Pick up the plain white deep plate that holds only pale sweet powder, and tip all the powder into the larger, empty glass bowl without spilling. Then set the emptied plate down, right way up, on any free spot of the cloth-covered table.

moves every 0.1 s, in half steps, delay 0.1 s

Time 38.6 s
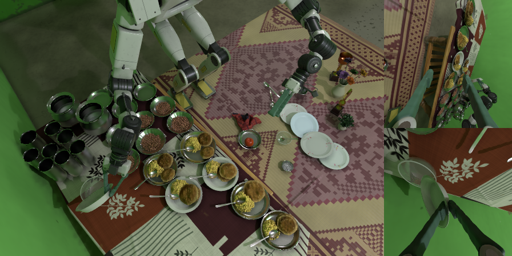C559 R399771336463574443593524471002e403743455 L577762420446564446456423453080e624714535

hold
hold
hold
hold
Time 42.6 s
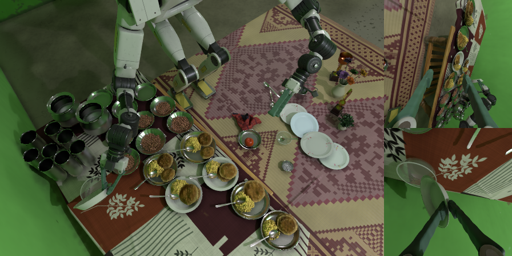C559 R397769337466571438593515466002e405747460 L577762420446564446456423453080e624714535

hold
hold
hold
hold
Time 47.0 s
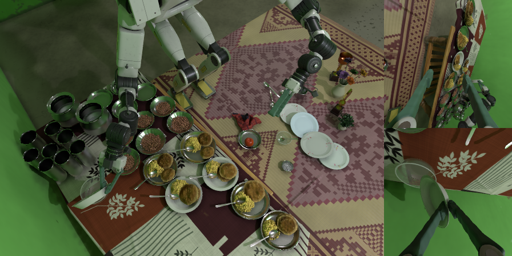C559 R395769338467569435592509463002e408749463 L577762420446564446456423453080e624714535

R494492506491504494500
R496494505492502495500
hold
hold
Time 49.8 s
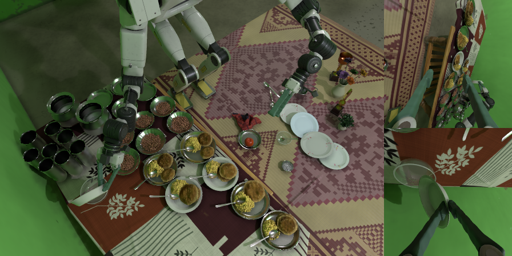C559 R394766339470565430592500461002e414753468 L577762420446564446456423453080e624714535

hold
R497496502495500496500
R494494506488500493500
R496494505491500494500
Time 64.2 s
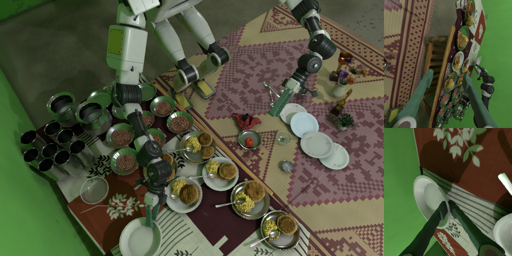C559 R441796308475576440533565569001e423724425 L577762420446564446456423453080e624714535

R507538496503496505500
R504526500
hold
hold
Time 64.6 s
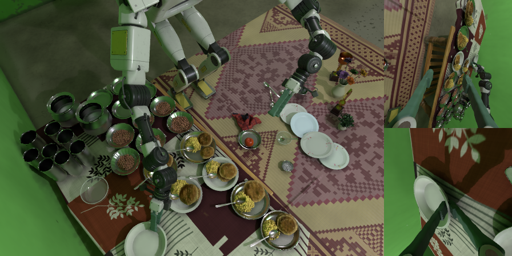C559 R442803307474577441529564571001e428723424 L577762420446564446456423453080e624714535

hold
hold
R500500500
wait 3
R500500500500500500510
R500500500500500500508
hold
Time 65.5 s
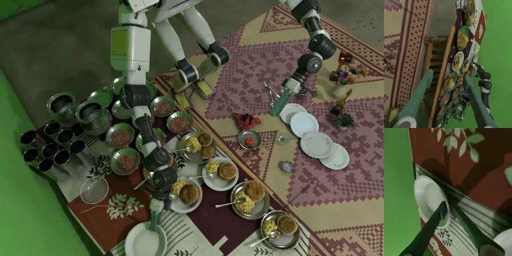C559 R442803307474577441529564571001e429723424 L577762420446564446456423453080e624714535

hold
hold
hold
R501498502500500500508
R503492505
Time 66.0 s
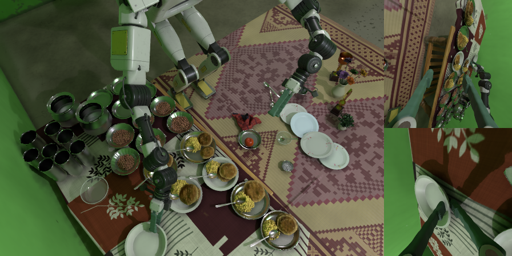C559 R442803307474577441529564571014e429723424 L577762420446564446456423453080e624714535

R506484513500500500516
R510474522
R512460530500500500520
R517442541
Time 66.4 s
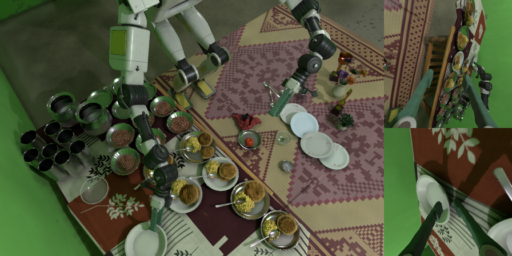C559 R444800310474577441529564571030e424725426 L577762420446564446456423453080e624714535

R520430546500500500537
R518426543
R515436535
R509464518
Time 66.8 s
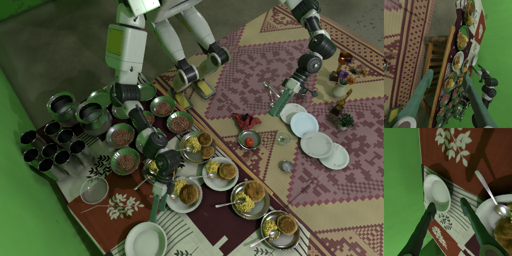C559 R447785319474576441529565571073e415729432 L577762420446564446456423453080e624714535

hold
hold
R500500500
hold
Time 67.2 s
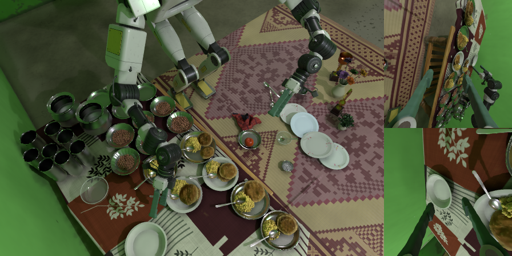C559 R449781321474576441529564571074e414730432 L577762420446564446456423453080e624714535

hold
hold
hold
hold
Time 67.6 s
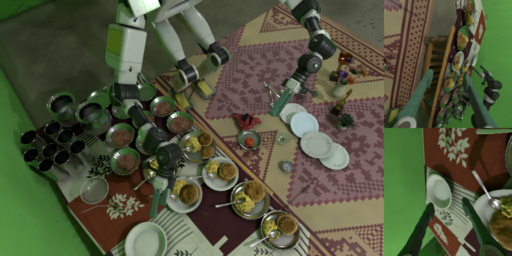C559 R449781322474576441529564571074e414730432 L577762420446564446456423453080e624714535

hold
hold
hold
hold
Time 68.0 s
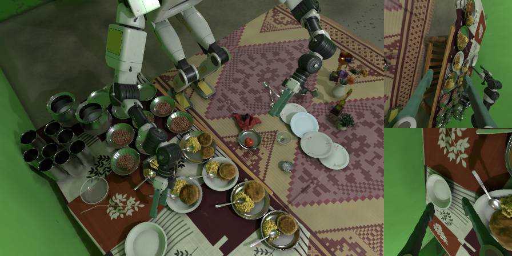C559 R449781322474576441529564571074e414730432 L577762420446564446456423453080e624714535

done
